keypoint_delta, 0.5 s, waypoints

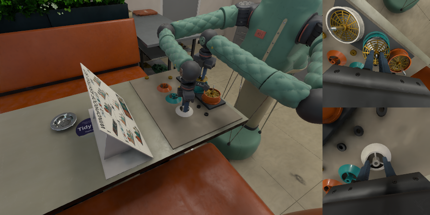R 127 561 618, 0 100 0, 7 0 -100, 37. L 231 490 798, 0 100 0, 76 0 -65, 16. Base. Camera 1351, 1 68 74, 100 -1 0

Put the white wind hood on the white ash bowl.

R500500500503499464498499537 L500518500489500511512500491 B500500500
